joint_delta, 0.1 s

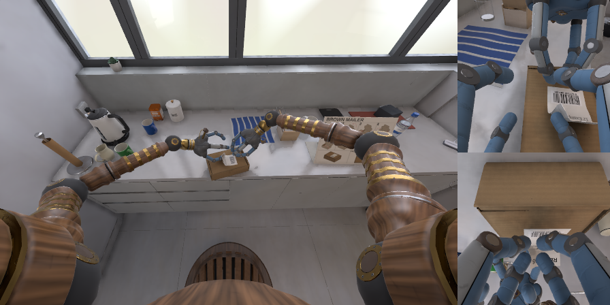R joints 40 75 -104 84 119 -58 -123, 681 -42 110, -20 65 -74, -83 29 48, 18, tips 0 -19 179, 19 0 179, 0 18 179, -18 -1 179. L joints 59 60 -105 98 109 -30 78, 704 39 127, 28 -85 -44, -55 -52 65, 84, tips 0 52 179, 52 0 179, 0 -52 179, -52 0 179. Torso joints 391. Base. Head 0 52. Camera 113 1 828, 62 0 -79, 0 -100 0

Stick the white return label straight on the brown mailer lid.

R505494502491499491488501t500500500i500500500m500500500r500500500 L500500500500500500500501t500500500i500500500m500500500r500501500 B500500500
